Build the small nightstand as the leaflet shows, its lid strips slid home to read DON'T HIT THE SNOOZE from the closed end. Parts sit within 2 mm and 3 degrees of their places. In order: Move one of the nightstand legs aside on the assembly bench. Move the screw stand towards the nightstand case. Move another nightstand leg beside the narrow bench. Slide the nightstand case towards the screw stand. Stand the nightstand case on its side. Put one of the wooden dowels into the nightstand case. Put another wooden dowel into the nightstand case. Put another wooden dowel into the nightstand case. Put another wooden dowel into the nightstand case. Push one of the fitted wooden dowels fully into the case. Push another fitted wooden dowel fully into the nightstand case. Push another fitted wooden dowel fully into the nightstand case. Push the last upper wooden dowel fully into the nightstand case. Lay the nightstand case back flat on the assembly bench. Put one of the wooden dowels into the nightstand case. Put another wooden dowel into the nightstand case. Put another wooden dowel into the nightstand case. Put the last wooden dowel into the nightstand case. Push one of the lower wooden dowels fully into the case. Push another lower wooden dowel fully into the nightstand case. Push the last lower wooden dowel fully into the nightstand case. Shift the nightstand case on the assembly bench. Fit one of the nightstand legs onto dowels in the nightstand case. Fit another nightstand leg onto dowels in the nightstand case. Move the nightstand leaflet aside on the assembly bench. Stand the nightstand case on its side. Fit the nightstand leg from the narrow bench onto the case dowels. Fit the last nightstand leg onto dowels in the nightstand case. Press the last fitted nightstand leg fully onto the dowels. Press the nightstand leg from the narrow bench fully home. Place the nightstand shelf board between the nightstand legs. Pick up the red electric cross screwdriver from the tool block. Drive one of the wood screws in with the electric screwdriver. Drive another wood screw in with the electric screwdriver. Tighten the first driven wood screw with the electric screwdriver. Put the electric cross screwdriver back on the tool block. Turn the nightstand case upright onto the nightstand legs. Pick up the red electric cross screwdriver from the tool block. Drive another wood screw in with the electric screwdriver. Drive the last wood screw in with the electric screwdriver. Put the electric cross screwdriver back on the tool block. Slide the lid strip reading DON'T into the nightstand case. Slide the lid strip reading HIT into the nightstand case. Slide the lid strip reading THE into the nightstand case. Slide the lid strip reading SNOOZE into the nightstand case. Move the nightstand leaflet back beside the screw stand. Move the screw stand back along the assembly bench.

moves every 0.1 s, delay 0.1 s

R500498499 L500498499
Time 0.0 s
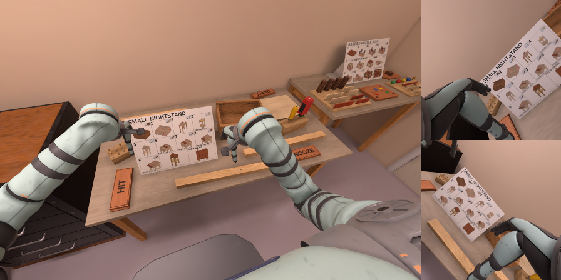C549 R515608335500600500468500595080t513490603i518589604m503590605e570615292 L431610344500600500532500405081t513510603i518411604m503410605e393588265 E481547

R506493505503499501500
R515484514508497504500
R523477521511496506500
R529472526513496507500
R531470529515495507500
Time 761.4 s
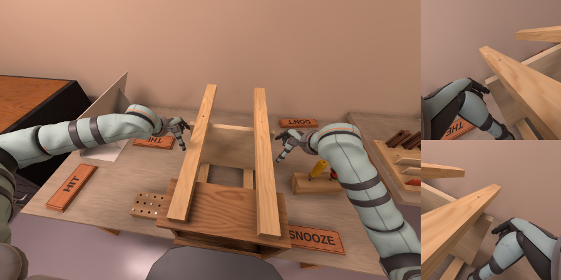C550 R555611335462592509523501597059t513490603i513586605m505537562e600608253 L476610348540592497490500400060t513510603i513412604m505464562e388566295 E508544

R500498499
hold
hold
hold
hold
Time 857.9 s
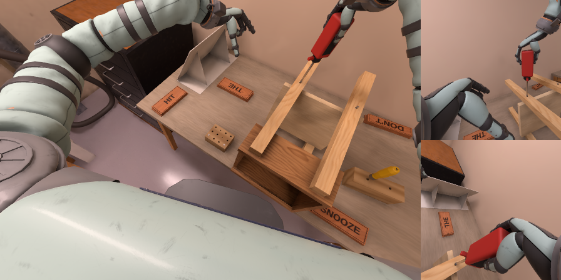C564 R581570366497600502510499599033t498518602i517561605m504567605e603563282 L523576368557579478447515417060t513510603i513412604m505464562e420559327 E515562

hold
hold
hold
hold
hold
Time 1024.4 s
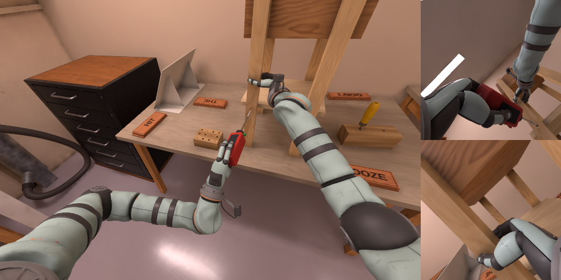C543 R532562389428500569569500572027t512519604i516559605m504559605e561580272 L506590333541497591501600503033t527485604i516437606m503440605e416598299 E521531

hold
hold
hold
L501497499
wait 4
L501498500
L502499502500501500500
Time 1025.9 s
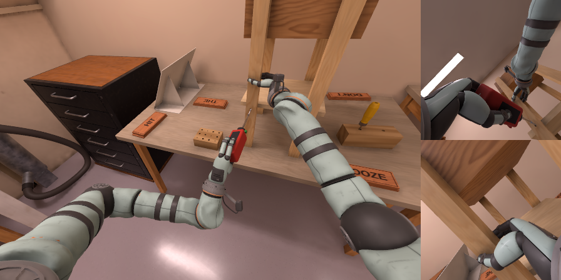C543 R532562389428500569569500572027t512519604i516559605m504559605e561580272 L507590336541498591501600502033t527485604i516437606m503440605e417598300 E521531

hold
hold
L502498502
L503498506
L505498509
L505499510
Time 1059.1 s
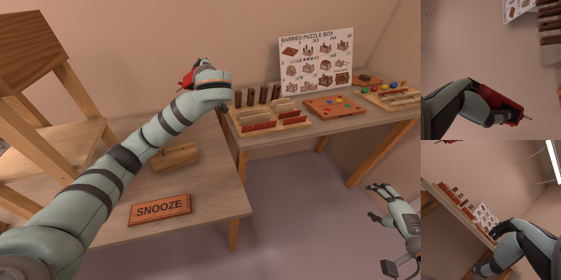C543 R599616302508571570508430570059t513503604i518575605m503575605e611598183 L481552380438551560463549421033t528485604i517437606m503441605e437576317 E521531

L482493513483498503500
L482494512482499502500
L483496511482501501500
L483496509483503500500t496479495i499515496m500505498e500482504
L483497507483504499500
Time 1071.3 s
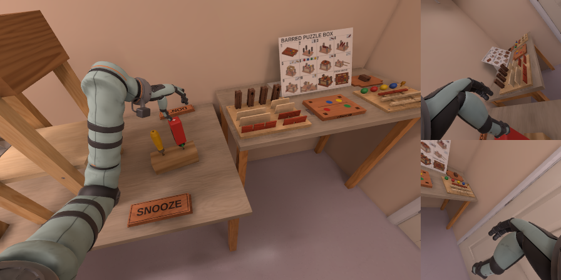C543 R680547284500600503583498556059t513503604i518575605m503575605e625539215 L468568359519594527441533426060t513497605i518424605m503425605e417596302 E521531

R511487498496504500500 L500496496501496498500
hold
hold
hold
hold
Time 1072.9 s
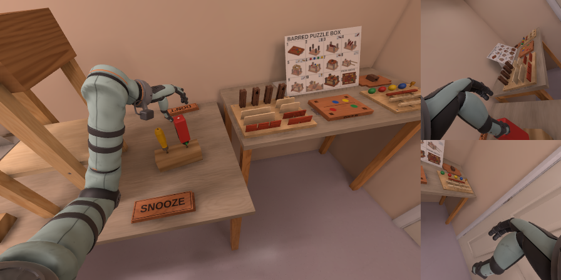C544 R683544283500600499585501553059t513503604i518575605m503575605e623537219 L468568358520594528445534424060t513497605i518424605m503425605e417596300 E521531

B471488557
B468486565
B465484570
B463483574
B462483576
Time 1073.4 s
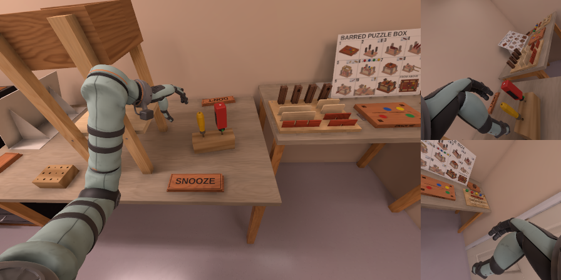C543 R683544283500600500585500553059t513503604i518575605m503575605e623537222 L468568358520594528445534424060t513497605i518424605m503425605e415596297 E521531

B463484575
B464485571
B467486566
B471487559
R500500500 L500499500 B475489550
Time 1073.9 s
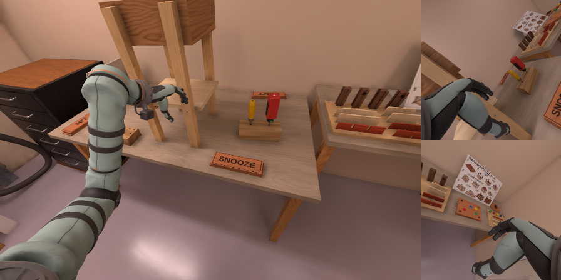C543 R683544284500600500585500553059t513503604i518575605m503575605e624537221 L468568358520594528445535424060t513497605i518424605m503425605e418596302 E521531

B480492538
B486495527
B493497514
B500498507
B509495510
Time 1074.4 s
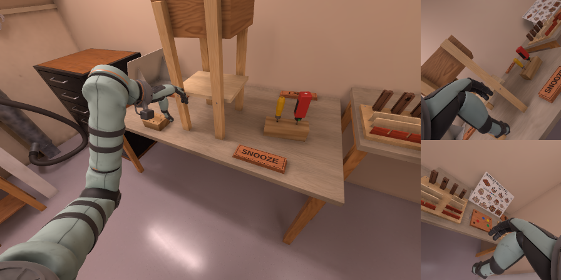C543 R683544284500600500585500553059t513503604i518575605m503575605e624537222 L468568359520594528445535424060t513497605i518424605m503425605e418596303 E521531

B518490519
B526485530
B534481541
B542477550
B548475557
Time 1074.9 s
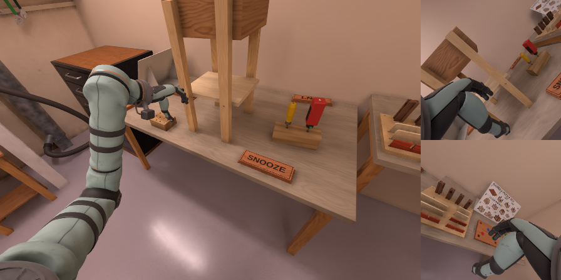C543 R683544284500600500585500553059t513503604i518575605m503575605e624537222 L468568359520594528445535424060t513497605i518424605m503425605e419596303 E521531

B553473562
B557471566
B559469569
B559469570
B558470568
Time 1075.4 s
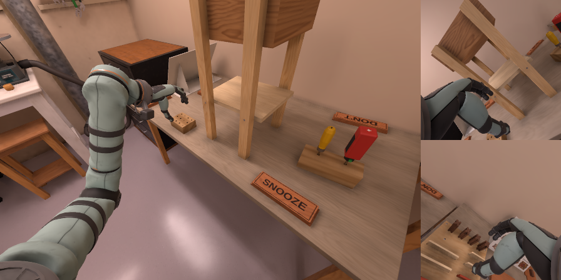C543 R683544284500600500585500553059t513503604i518575605m503575605e624537221 L468568358520594528445535424060t513497605i518424605m503425605e418596302 E521531

B556471565
B552473561
B546476555
B539479547
B532483538
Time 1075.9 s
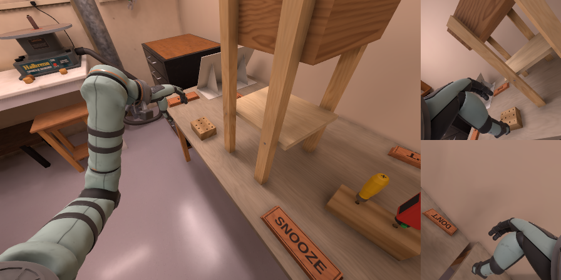C543 R683545284499600499585501553059t513503604i518575605m503575605e623537220 L468568358520594528445534424060t513497605i518424605m503425605e416596301 E521531

B524487528
B515491518
hold
hold
hold
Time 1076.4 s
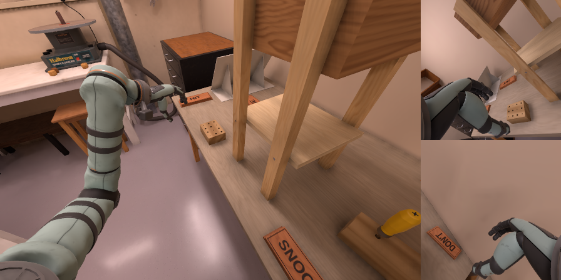C544 R683544283500600499585501553059t513503604i518575605m503575605e623537219 L467568357520594528445534424060t513497605i518424605m503425605e416596301 E521531

hold
hold
hold
hold
hold
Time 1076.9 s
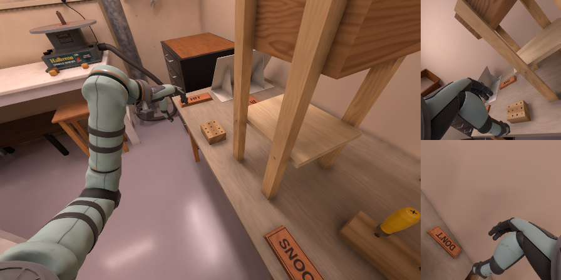C543 R683544284500600500585500553059t513503604i518575605m503575605e624537221 L468568358520594528445534424060t513497605i518424605m503425605e418596302 E521531

hold
hold
hold
R499504500e500506505 L500504500e487498500
R499511501e502515507 L500511500e471496500
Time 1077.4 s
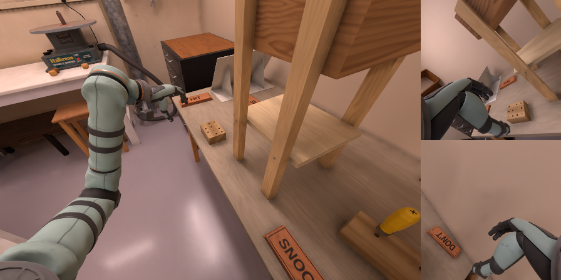C543 R683544284500600500585500553059t513503604i518575605m503575605e624537221 L468568358520594528445535424060t513497605i518424605m503425605e418596302 E521531

R499517501499500500500e503524508 L499518501499500500500e465498502
R499523501e505529506 L499523501e467501502
R499527501e506532503 L499527501e470503500
R500524499e506530502 L499524500e475504500
R499520498e505527504 L499520498e482505503
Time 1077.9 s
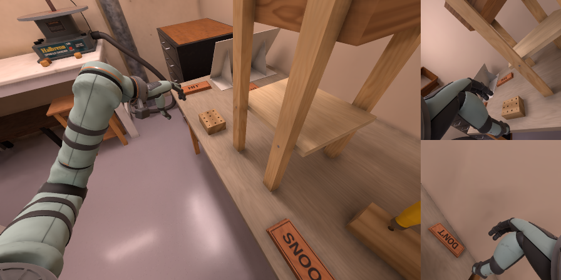C546 R681544279500600499584501554059t513503604i518575605m503575605e624538216 L465568353519594527445533423060t513497605i518424605m503425605e398584295 E521531

R499518498500500500500e505526505 L499518498500500500500e486506504
R499519499e504525505 L499518499e487506504
R499518499e504525505 L499519500e488505503
R498519499e504526504 L499520499e488505501
R498516498e504523504 L499517499e490504501
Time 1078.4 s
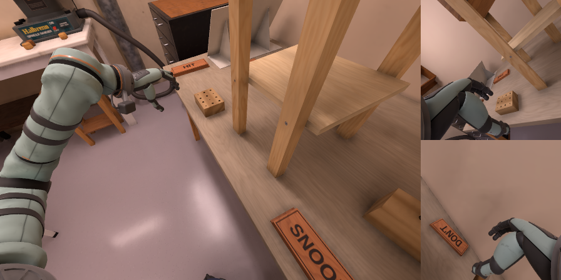C551 R677539271500600498584501554059t513503604i518575605m503575605e624537207 L461562342518594528446533423060t513497605i518424605m503425605e383568284 E521531

R499514497e503521504 L499514498e492504502
R499516498e504522504 L499515498e491504501
R499517498e504524504 L499517498e491504500
R499515497e503524504 L499515499e493503500
R498508496501500500500e503521506 L499509498e495505501
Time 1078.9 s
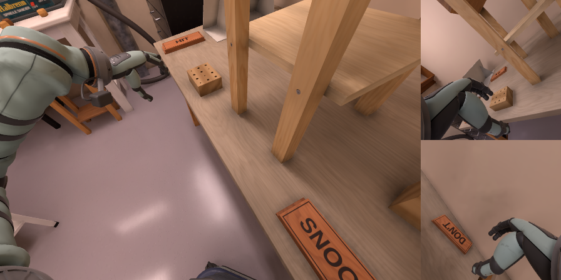C555 R673530263500600498583501556059t513503604i518575605m503575605e623531200 L456554331518594528447533422060t513497605i518424605m503425605e374552273 E521531

R497501496e501512504 L498502496501500499500e496501498
R498496496501500500500 L498497496e498494497
L498496497e499493498
hold
hold
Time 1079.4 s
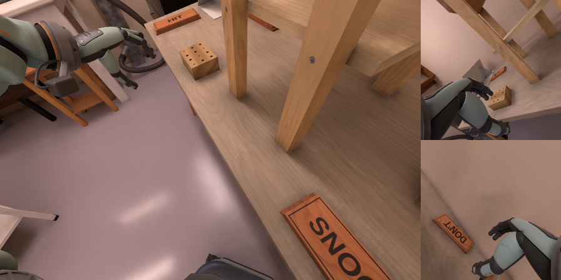C557 R671523259500600500583500556059t513503604i518575605m503575605e623525196 L454546326519594529448535422060t513497605i518424605m503425605e371543267 E521531

hold
Rt500499500i500502500
Rt500492500i500510498m501505499
Rt499480497i500522493m500517496
Rt498473490i500529487m500527491
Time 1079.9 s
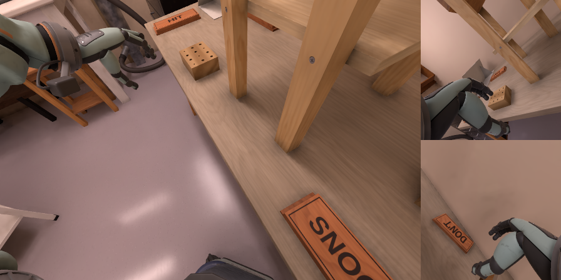C557 R671523259500600500583500556064t513501604i518579605m503577605e623525197 L454547326519594529448534422060t513497605i518424605m503425605e371543267 E521531

Rt498475486i500524487m500525489
Rt500485488m500517491
Rm500510493
hold
Rt501499498
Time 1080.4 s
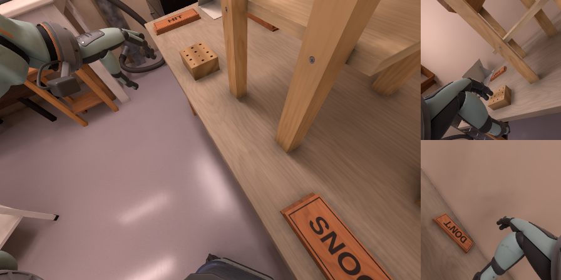C557 R671523259500600500583500556080t512470590i518610590m503609592e623525197 L454547326519594529448534422060t513497605i518424605m503425605e371543267 E521531

Rt501499499 E495499
E475496
E444491
E410484
E381479
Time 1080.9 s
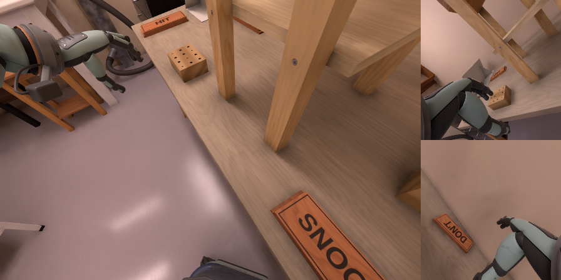C558 R668523273500600500578500563080t513469589i518610590m503611591e625525207 L445547322516594530454534418060t513497605i518424605m503425605e368543256 E516530

E363476
E357475
E364476
E384480
E414485
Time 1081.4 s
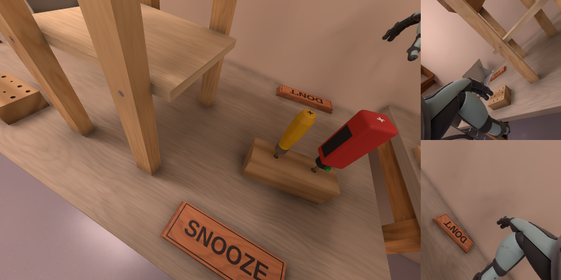C547 R599527368500600500521500598080t513469589i518610590m503611591e608529289 L396551265494594534517534408060t513497605i518424605m503425605e378548165 E472522

E450491
hold
hold
hold
hold
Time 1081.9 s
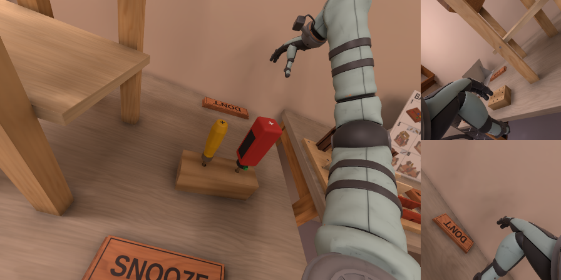C540 R566530386500600500499500600080t513469589i518610590m503611591e592532311 L390554241486594532536534413060t513497605i518424605m503425605e395550140 E458520

hold
hold
R492507506t500503503i500496503m500497503
R484516513t500509507i500491507m500491507
R480525517t500511509i500488509m500488509
R480532518t500509507i500488508m500488508
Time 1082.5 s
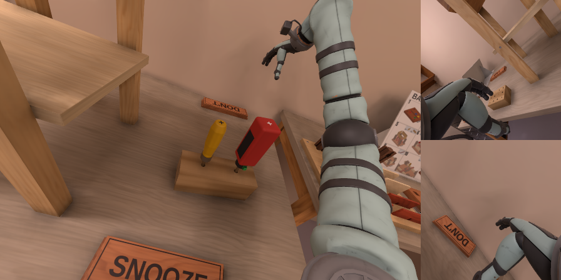C540 R561535390500600499498501600080t513474593i518604595m503605595e589534313 L390554241486594532537534413060t513497605i518424605m503425605e395550139 E458520

R482537516t500506504i500488508m500488508
R484538514t500504502i500488506m500489506
R486539512t500505502i500487504m500488503
R487541511t500506503i500495502m500495501
R488541510t500507504i500499501m500495501
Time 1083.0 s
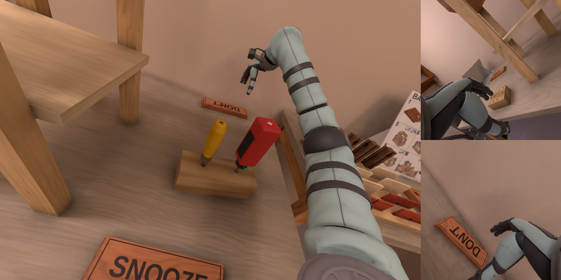C540 R552557399500600499499501600080t513484600i518585605m503586605e584543317 L390554241486594532536534413060t513497605i518424605m503425605e395550139 E458520

R489538509t500507503i500497500m500496500
R491531507t500509502
R494523504t500508502i500494501m500497500
R497512501t500504501i500501500m500499500
Ri500501500
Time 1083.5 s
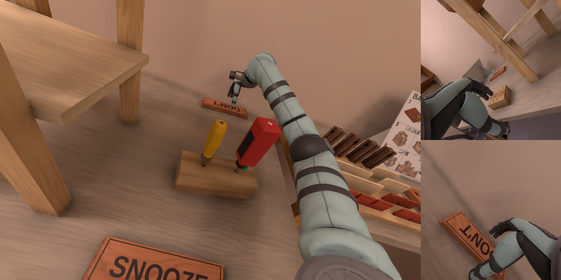C540 R547575404500600499498501600072t513496605i518581606m503582605e582551318 L391554241486594532536534413060t513497605i518424605m503425605e395550139 E458520

Rm500501500
R501498499
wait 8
R501498499
hold
hold
R502507512500501500500
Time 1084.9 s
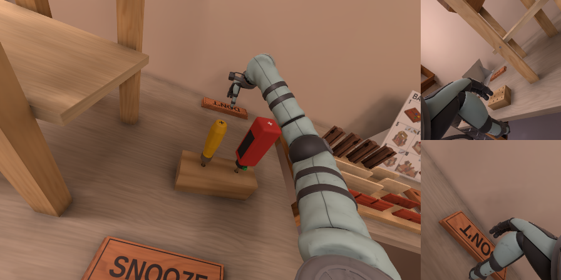C540 R547575404500600500498500600073t513496605i518582606m503582605e582552318 L390554241486594532536534413060t513497605i518424605m503425605e395550139 E458520

R504516523
R503523517
R501525506
R501520500
R501513499
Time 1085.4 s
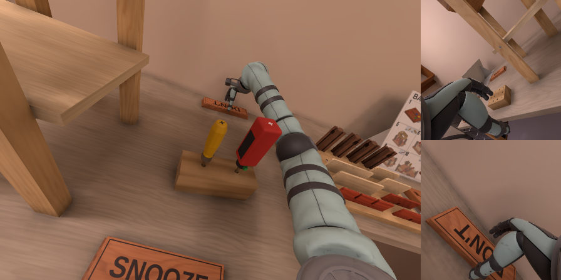C540 R548585411500600499499501600073t513496605i518582606m503582605e575555320 L391554241486594531536534413060t513497605i518424605m503425605e395550139 E458520

R501506498
hold
hold
Rt500502500i500498500m500497500
Rt500504500i500496500m500495500
R500498499m500495500
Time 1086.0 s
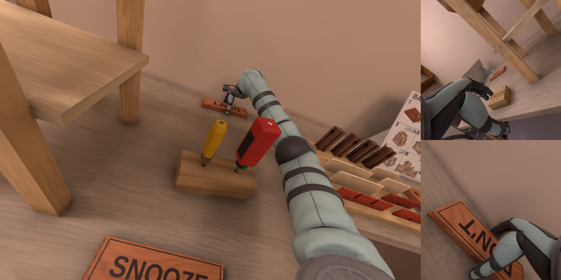C540 R548589411500600499499501600070t513497605i518581606m503581605e575557320 L390554241486594532537534413060t513497605i518424605m503425605e395550139 E458520

Rt500503500i500496500m500495500
Rt500503500i500496500m500495500
Rt500503500m500495500
Rt500503500i500496500m500495500
Rt500503500i500496500m500495500
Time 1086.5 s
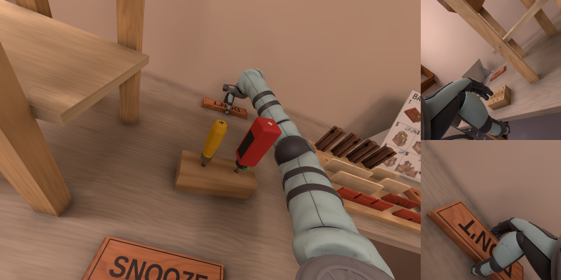C540 R548589411500600499499501600059t513502605i518575606m503574605e575557320 L390554241486594532536534413060t513497605i518424605m503425605e395550139 E458520

Rt500503500i500496500m500495500
Rt500503500i500496500m500501500
Rt500498500i500496500m500501500
Rt500499500i500501500m500499500
Rt500509500i500495500m500496500
Rt501519499i500489499m500493499
Rt501526497i499484498m500491498
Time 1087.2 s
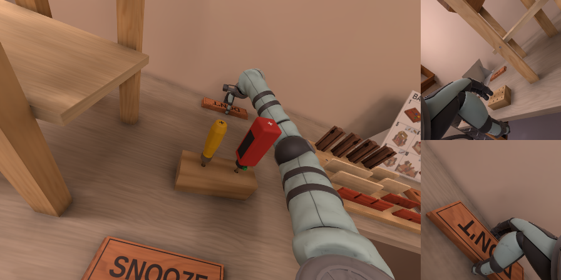C540 R548589411500600499499501600051t513506605i518569606m503569605e575557320 L390554241486594532536534413060t513497605i518424605m503425605e395550139 E458520

hold
Rt501525496i499483497m500490498
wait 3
Re499493500
Re502486500
Re501485500
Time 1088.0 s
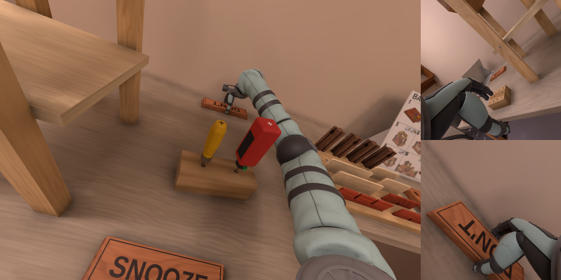C540 R548589411500600500499500600050t513505604i517568605m503569605e575556320 L390554241486594532537534413060t513497605i518424605m503425605e395550139 E458520

Re499486501
Re498487501
Re497488501
Re497488500
hold
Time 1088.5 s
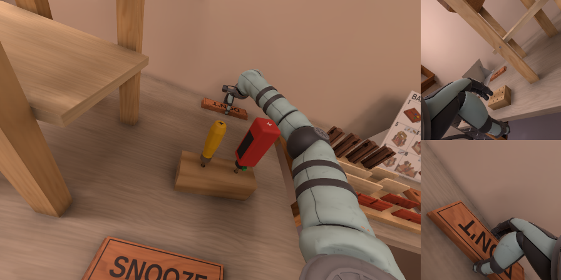C540 R548589412500600500499500600050t513505604i517568605m503569605e577548320 L390554241486594532537534414060t513497605i518424605m503425605e395550139 E458520

hold
R500497498
R500491497
R500483495
R501471492
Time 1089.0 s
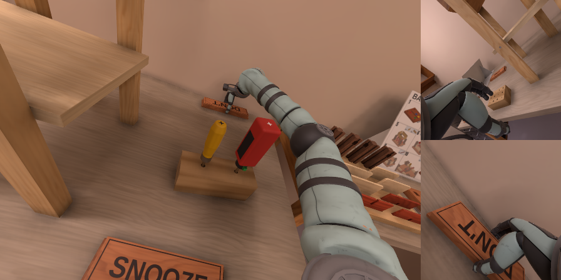C540 R548586411500600499499501600050t513505604i517568605m503569605e578544319 L390554241486594531537534413060t513497605i518424605m503425605e395550139 E458520

R502460489
R506453485500501499500
R511450482500503497500
R515449480499503497500
R518451478499503497500
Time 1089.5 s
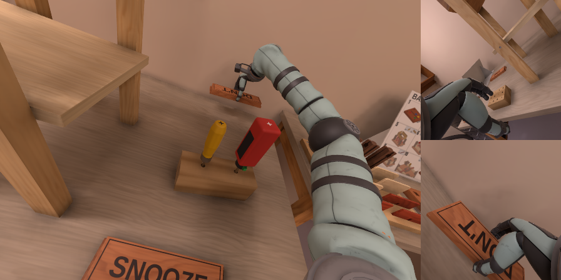C540 R551565404503600500502500600050t513505604i517568605m503569605e583537316 L390554241486594531537534413060t513497605i518424605m503425605e395550139 E458520

R523456474499503497500
R527465470499503498500
R528489468500500500500
R525513470500498502500
R514525478500496504500
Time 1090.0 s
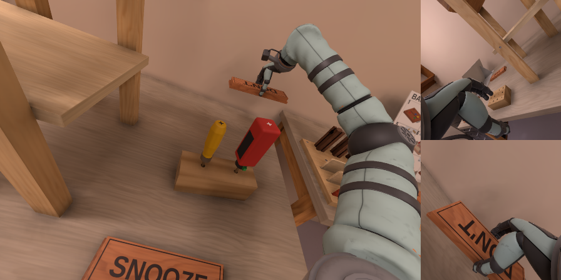C540 R564551390506600500505500600050t513505604i517568605m503569605e597528307 L390554241486594532537534413060t513497605i518424605m503425605e395550139 E458520

R503526488500495505500
R499517495499496503500
hold
R500498498500500501500
hold
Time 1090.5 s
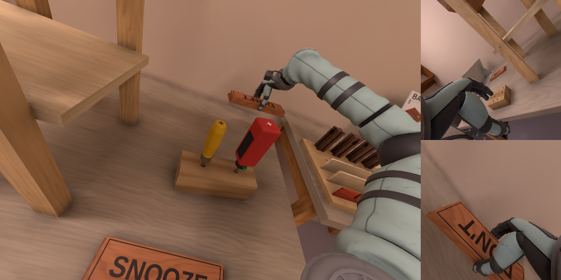C540 R566560385500600500499500600050t513505604i517568605m503569605e605524298 L390554241486594531537534413060t513497605i518424605m503425605e395550139 E458520

hold
hold
R500496499 L500496499
R501491499e499497503 L501492498e502489498
R501487498e499492502 L501488497501500501500e504481495
R501483497e499487502 L501485497e505474494
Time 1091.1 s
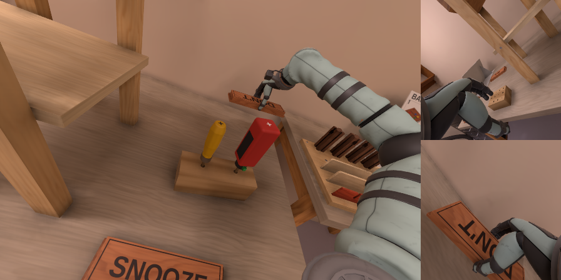C540 R565560386500600500499500600050t513505604i517568605m503569605e605524299 L390554242486594532537535414060t513497605i518424605m503425605e395548139 E458520

R501483498501500500500e498486502 L501483497e505470495
R500479499e498483502 L501480498e506464494
R500477499e498482502 L501478498e507460494
R500474499e498482503 L501475498e507456495
R501472498t500526496i500484497e497481503 L501473498501501500500e508451495
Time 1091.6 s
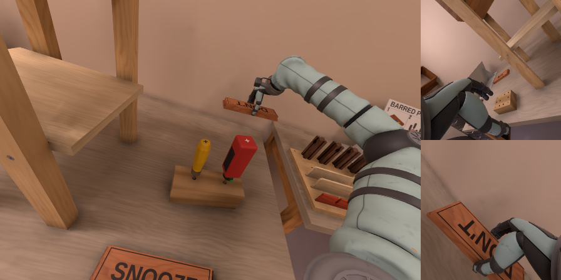C538 R558564393500600501497499600050t513505604i517568605m503569605e599529306 L385558246485594532538535414060t513497605i518424605m503425605e395547140 E458520

R502475498e498481502 L501475498e509449495
R500475499e497480502 L500476497500500500500e510447496
R499476499e496481502 L499476496500499500500e506459498
R500476499501500501500e497481501 L499477496e501480500
R500479499e497483501 L499480497e497494502
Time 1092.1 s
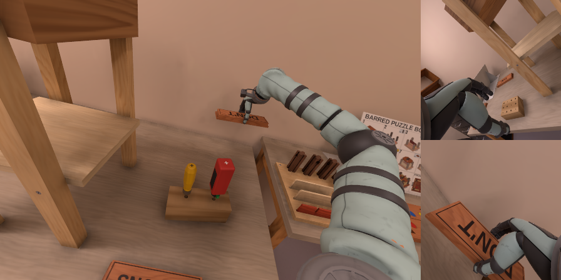C534 R548569403500600501495499600050t511505604i518568605m503569605e590537317 L378563253484593532539536415060t513497605i518424605m503425605e394540145 E458520

R499478499e495484502 L499480498e496495503
R500477499e495482501 L501478499e497492503
R501480498e496484501 L501481499e498492503
R500479498t502526497e495484501 L501481499e499492504
R500479499e494482501 L501480498e500490504
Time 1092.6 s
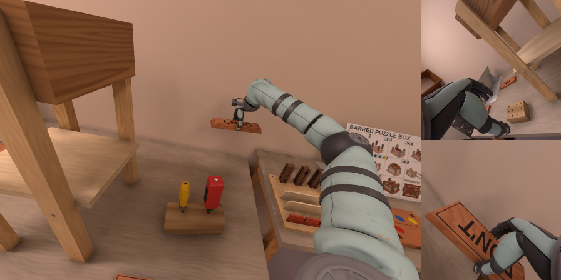C531 R539574411499600501494499600050t511505604i518568605m503569605e582541325 L371568259484593532540536416060t513497605i518424605m503425605e388549152 E458520

R501478499e493481501 L500479498e501487503
R500476498e493481500 L500477498e501485504
R500475498500500499500e493481500 L500476499e501484504
R500477499e493482500 L500478499e501485504
R500481499e493484500 L500482499e501487503
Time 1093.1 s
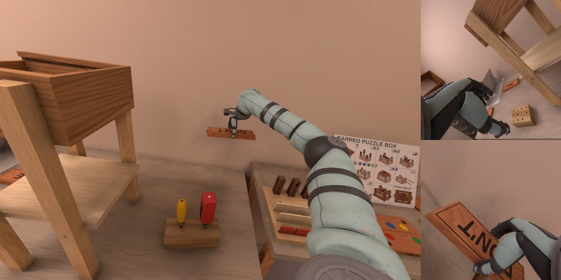C528 R533578418499600501494499600050t511505605i518568605m503569605e574547332 L365572265484593532541536416060t513497605i518424605m503425605e384556158 E458520

R499481499t503526496e494485500 L500482499e502486502
R500477499e494482499 L500478499e502484503
R501477498e493481499 L501478498e502483503
R500477498e493481499 L501478498e502482503
R500477498e492482499 L500479499e502483503
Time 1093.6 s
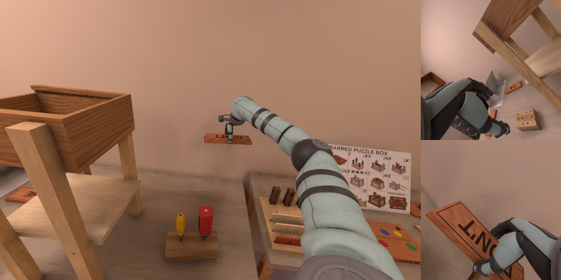C526 R526581425499600501493499600050t513505604i518568605m503569605e565549337 L360575270483593532541536416060t513497605i518424605m503425605e381559164 E458520

R499477499e492482499 L500479499e502483504
R500477499e492480499 L499478499e502481503
R501477499e492480499 L500478499e502480503
R500476498500500500500e491479499 L500476499e502479503
R500476498e492479499 L500476498e502480503
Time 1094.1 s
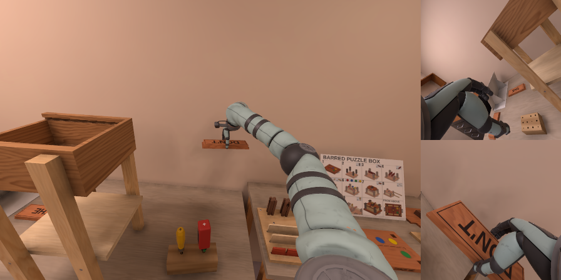C524 R522583429500600501493499600050t513505604i518568605m503569605e559553341 L356577275483593532541536416060t513497605i518424605m503425605e378563169 E458520

R500476498e492479499 L501477498499500500500e502480503
R500476498e492479499 L500478499e501480503
R500478499e492480499 L500479499e501481503
R500480499e492482499 L500481499e501482502
R500479498e492482499 L500479499e501481502
